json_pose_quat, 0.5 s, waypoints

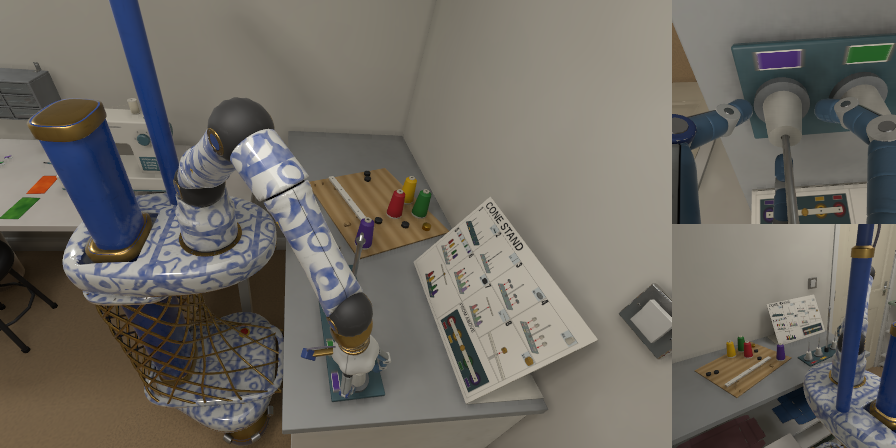R 419 -359 909, 20 7 -98, 48 86 16, 60, tips 0 -38 146, 33 19 146, -33 19 146. Base. Camera 274 -671 1603, 13 74 -66, 99 -10 9
{"arm": {"position": [0.419, -0.359, 0.909], "rotation": [0.090, 0.257, 0.960, 0.059], "gripper": 0.060, "thumb": [0.000, -0.038, 0.146], "index": [0.033, 0.019, 0.146], "middle": [-0.033, 0.019, 0.146]}, "base": [0.000, 0.000, 0.000]}

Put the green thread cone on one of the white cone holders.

{"arm": {"position": [0.475, -0.334, 0.966], "rotation": [0.059, 0.217, 0.974, 0.039], "gripper": 0.061, "thumb": [0.000, -0.039, 0.147], "middle": [-0.033, 0.020, 0.147]}}
